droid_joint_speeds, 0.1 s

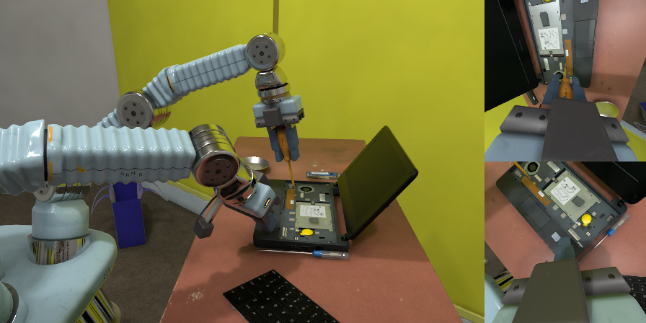R joints 9 32 33 82 -16 47 -33, 637 -53 40, 36 50 -79, 81 -58 0, 0. L joints -24 52 -21 25 -4 96 -98, 667 114 115, 22 -3 -97, -93 30 -22, 25. Torso joints 246. Camera 666 -682 415, -11 92 -37, 99 12 -1

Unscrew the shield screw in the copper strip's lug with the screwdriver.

[0.00, 0.00, 0.00, 0.00, 0.00, 0.00, 0.00, 1.00, 0.05, -0.03, 0.27, 0.07, -0.24, -0.04, -2.10, 1.00, 0.000]
